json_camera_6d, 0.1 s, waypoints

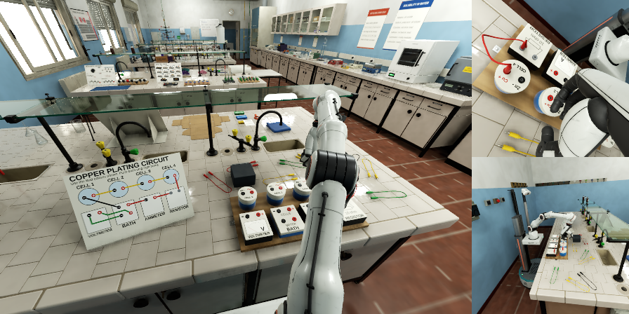R 352 32 859, -18 54 83, 4 84 -54, 17, tips 24 40 155, 25 94 156, 9 62 106, -14 57 94, -30 56 84. Base. Camera 1599, 0 -81 -59
{"arm": {"position": [0.352, 0.032, 0.859], "rotation": [0.984, 0.064, 0.168, 0.037, 0.842, -0.538], "gripper": 0.017, "thumb": [0.024, 0.040, 0.155], "index": [0.025, 0.094, 0.156], "middle": [0.009, 0.062, 0.106], "ring": [-0.014, 0.057, 0.094], "little": [-0.030, 0.056, 0.084]}, "base": [0.000, 0.000, 0.000]}

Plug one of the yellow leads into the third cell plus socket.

{"arm": {"position": [0.336, 0.053, 0.897], "rotation": [0.917, -0.293, 0.270, 0.399, 0.688, -0.606], "gripper": 0.017, "thumb": [0.024, 0.040, 0.154], "index": [0.025, 0.093, 0.156], "middle": [0.009, 0.062, 0.106], "ring": [-0.014, 0.057, 0.094], "little": [-0.030, 0.056, 0.084]}, "base": [0.000, 0.000, 0.000]}
